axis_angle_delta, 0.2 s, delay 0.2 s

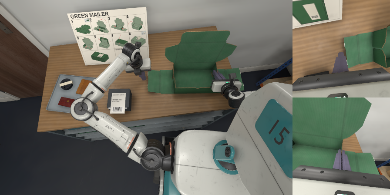R 529 -76 47, 84 9 -54, 11 -99 0, 2. L 461 336 49, 8 -13 -99, 9 -99 14, 0. Base. Camera 46 234 819, 35 9 -93, 11 -99 -5

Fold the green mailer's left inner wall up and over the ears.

right position: -0.1 -0.1 -1.0; rotation: 0.16 -0.92 -0.36 0.7; gripper: 0.0
left position: 0.0 0.3 -2.8; rotation: 0.07 0.93 0.37 0.9
base: 0.0 0.0 0.0
